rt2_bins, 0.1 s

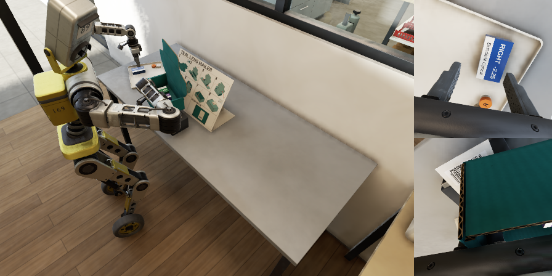R 383 -95 907, 46 0 -89, 0 100 0, 9. L 382 483 867, 0 -2 -100, 6 100 -2, 64. Base. Camera 113 -1061 1791, 30 60 -74, 89 -45 0

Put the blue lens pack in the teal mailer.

0 128 128 128 128 128 128 255 128 130 127 129 127 128 106 128 128 128
